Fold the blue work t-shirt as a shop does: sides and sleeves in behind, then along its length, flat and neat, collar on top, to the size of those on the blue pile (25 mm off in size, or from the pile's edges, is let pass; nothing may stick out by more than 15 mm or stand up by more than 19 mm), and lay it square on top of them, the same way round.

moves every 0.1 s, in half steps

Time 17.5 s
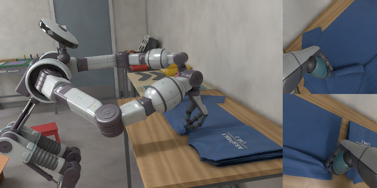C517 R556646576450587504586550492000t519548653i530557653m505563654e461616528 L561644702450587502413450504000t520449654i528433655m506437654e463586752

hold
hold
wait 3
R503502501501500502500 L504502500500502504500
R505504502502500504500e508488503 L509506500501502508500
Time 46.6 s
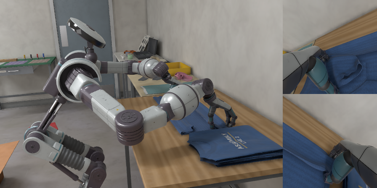C517 R597652583499600500598501521068t522517653i529602655m506609654e484617507 L556651703499600499413499450113t522507652i530377654m506372653e476608790

R495502498i500495500m500494500 L494502496i500515502
R495504498i500496500m500495500 L494504496t500489501i500509501
R493504499m500496500 L494506496i500505500m500503500
R493504499m500496500 L494506496t500499500i500502500
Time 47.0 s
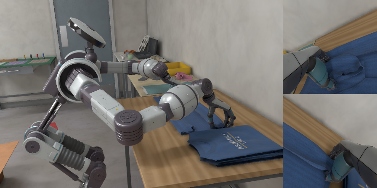C517 R596652583499600500598501521059t522521653i529597655m506603654e483617507 L555651703499600499413499450083t522489655i530390656m506381655e476608790

R495504498t500499500 L494506496t500503499i500501500
R495504498i500498500 L494506496t500505499i500500499
R493504499 L494506496t500506499i500499499
R494504501 L494506496i500500499
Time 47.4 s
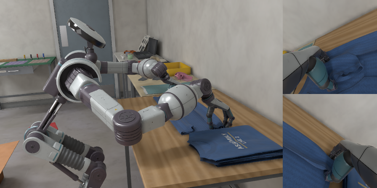C517 R595652583499600500598501521058t522521653i529596655m506600654e481616506 L554651702500600499413499450087t522492654i530389655m506381654e476609790

L494504496m500502500e502492499
Rm500499501 L494504496e502492499
R500504500 L494506496t500502499
Rm500499500 L494504496
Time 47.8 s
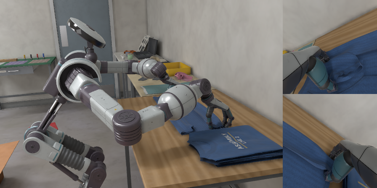C517 R595652583499600500598501521057t522520653i529596655m506600655e481616505 L553651701499600499413499450090t522495654i530388654m506381654e476608790

L494504496
R500504500m500499500 L494504496m500503500
Lt500499500i500502500
hold
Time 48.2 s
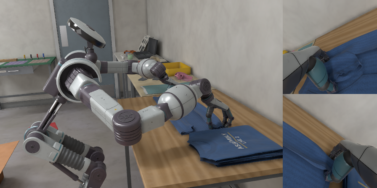C517 R594652583499600500598501521057t522520653i529595655m506599654e481616505 L552651701499600499413499450089t522495653i530389654m506383654e476608790

L499504498
hold
Li500502500m500503500
hold
R500500500m500499500 L500502500496500506500i500501500
R500496500t500499500i500501500 L503500501495500509500t500501500i500499500m500503500
R503490501t500498500i500502500m500498500 L503498501494500511500i500498500m500504501
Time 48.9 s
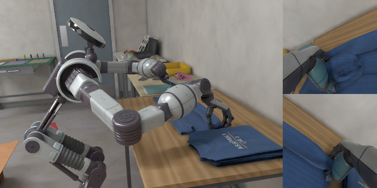C517 R594652582498600500598502521057t522520653i529595655m506599654e481616505 L552651701497600498413496450088t522495653i530390654m506384654e476608790

R503484501 L503498503494500511500
R503480501501500497500 L503498503494500511500m499504501
R503478501 L503498503494500511500i500498501
R502478499 L503500503
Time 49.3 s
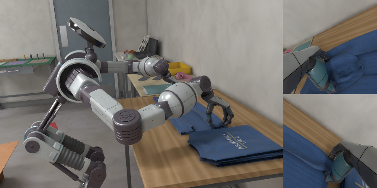C517 R595648583499600500598501521058t521519653i529597655m506597654e482615506 L552649701490599494414488451088t522496653i530388654m506387654e476607790

R502478499 L503502503497500503500
R503478501 L504504505i500499500
R502478504 L507504506
R502480504 L509504505
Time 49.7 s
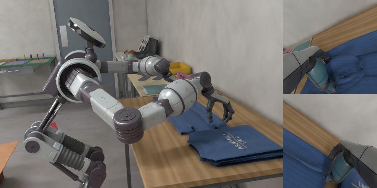C517 R595643583499600500598500521058t521519653i529597655m506597654e483614506 L553649702489599493414487451087t522496653i530389655m505389654e476607790

R501480502 L510504507i500498499
R503478501 L510504507m500499500
R501478502 L508504508
R502480504 L508504508
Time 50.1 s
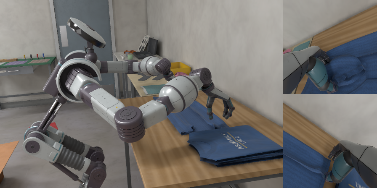C517 R595638583499600500598501521058t521519653i529597655m506597654e484613507 L555649703488599494414487451087t522496653i530388654m505390654e476607790

R502482504 L508504508i500498500m501498500
R501486502 L507504506m501497501
R501492502
L503504501
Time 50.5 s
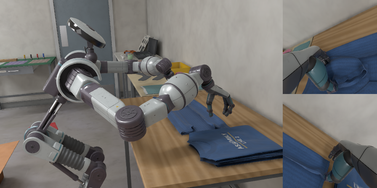C517 R595635584499600500598500521058t521519653i529597655m506597654e485612507 L556649704489599494414487451087t522496653i530387654m506389655e476607790

L503504501m500497500
hold
Lm499497500
hold
L500502500t500498500i500502500m499501500
L501490502500502500500t500494500i500506500m500505500
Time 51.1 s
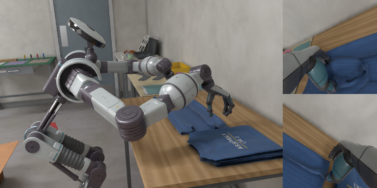C517 R595635584499600500598501521058t521519653i529597655m506597654e485612507 L556649704489599494414487451088t522496653i530387654m506388654e476607790

L503478501500506500500t500491500i500509500m500509500
L503464503501510497500t500489500i500511500m500511500e497476508
L504456505502512495500t500488500i500511500m500512500e494474511
L505462507501516497500t500489500i500511500m500511500e492478512
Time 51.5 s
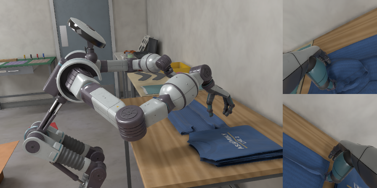C517 R595635584499600500598501521058t521519653i529597655m506597654e485612507 L557642705490599495411489456065t522484653i530399654m506399654e475603791

L507474510499518498500t500490500i500511500m500512500
L510480513499520498500t500491500i500505500m500505500
L508484514500522500500t499498500i500505500m500505500
L510484517500522500500t499498500i500503500
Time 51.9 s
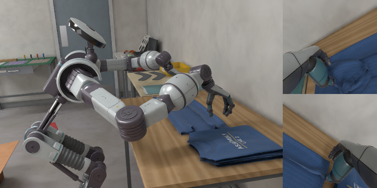C517 R595635584499600500598501521058t521519653i529597655m506597654e485612507 L559638707490599497405490470045t522474653i530409654m506409654e473601794

L511486519499522498500t500501500i500501500m500501500
L512488521499522498500t501493499i500504499m500502499
R500500500 L512490523499522498500t500498500i500501500m500501500
L514490527499522498500t500497500i500502500
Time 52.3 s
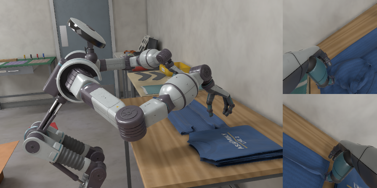C517 R595635584499600500598501521058t521519653i529597655m506597654e485612507 L561635712491600499401491486039t522471653i530412654m506412654e468600798

L512492527499522498500t500494499i500505500m500503500e476494519
L514492531499522498500t500501500i500499500m500500501e476490519
L515492533499522498500i500499500m500499500
L515494535499522498500
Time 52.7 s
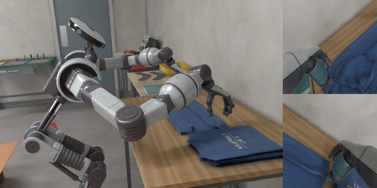C517 R595635584499600500598501521058t521519653i529597655m506597654e485612507 L564633718492600500400492503037t522470653i530413654m506412655e464599802

L516496537499522498500
L515498535500520500500
L515500533500518500500
L512500527499514498500
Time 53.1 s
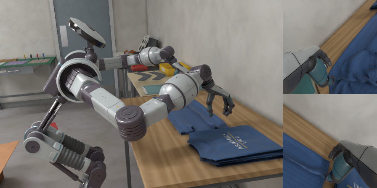C517 R595635584499600500598501521058t521519653i529597655m506597654e485612507 L567632726493600502402492519040t521472653i530412654m506411654e460599804

L509500520499510498500
L505498511
hold
hold
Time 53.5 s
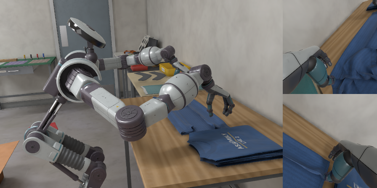C517 R595635584499600500598501521058t521519653i529597655m506597654e485612507 L569632729493600501403493523040t521472653i530412654m506411654e459599805

hold
L498502501501498502500
L497502503500496504500
L496502506501492508500
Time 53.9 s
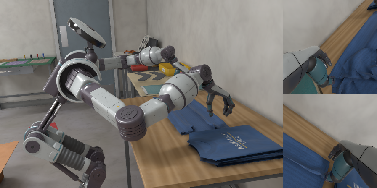C517 R595635584499600500598501521058t521519653i529597655m506597654e485612507 L568632729491600501403491521040t521472653i530412654m506411654e459599805

L494504507502490510500
L492510508501490513500
L493514510501488513500
L493516510502488514500
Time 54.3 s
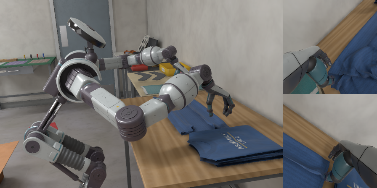C517 R595635584499600500598501521058t521519653i529597655m506597654e485612507 L566635731482598501402482512040t521472653i530412654m506411654e461599803

L494520507502488514500
L496524506502488514500
L496526506503488512500e510494493
L496528506501486513500e510494493
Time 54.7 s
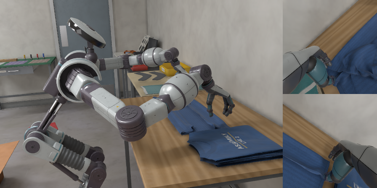C517 R595635584499600500598501521058t521519653i529597655m506597654e485612507 L565640733472596500404472503040t521472653i530412654m506411654e463599802

L498528505501488513500e513504490
L497530503502492510500
L499530503502494505500
L498528501
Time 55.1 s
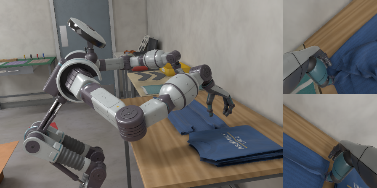C517 R595635584499600500598501521058t521519653i529597655m506597654e485612507 L564646733466594499406466497040t521472653i530412654m506411654e465600800

L498524501
L498516501500500500500
L500510500
L500508500i500499500
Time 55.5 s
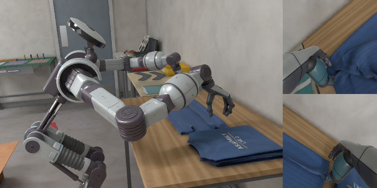C517 R595635584499600500598501521058t521519653i529597655m506597654e485612507 L564649733466594499406466497039t521472653i530413654m506411654e465602800

L500508500
L500508500i500498501
L503508501
L504508500i500497501
L505508502
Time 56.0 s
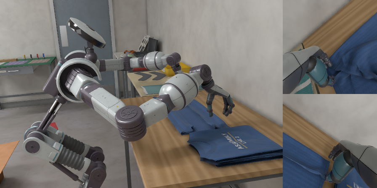C517 R595635584499600500598501521058t521519653i529597655m506597654e485612507 L565649733467594499406467497038t521472653i530415654m506412654e465602800

L508506503i501494501m500499501
L510506502
L510506502i501493501
L510506502i500492502
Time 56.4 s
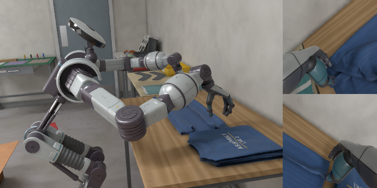C517 R595635584499600500598501521058t521519653i529597655m506597654e485612507 L566649734466594499406466497038t521472653i530415654m506413654e466602799

L512506501
L512508501i500492502m500498501
L511508504i500491501
L511508504
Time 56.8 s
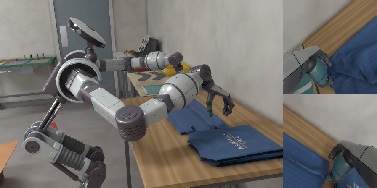C517 R595635584499600500598500521058t521519653i529597655m506597654e485612507 L568649734466594499406466497039t521472653i530414655m506412655e467602798

L510508502i500490501m500498500
L508508503
L508508503i500490501
hold
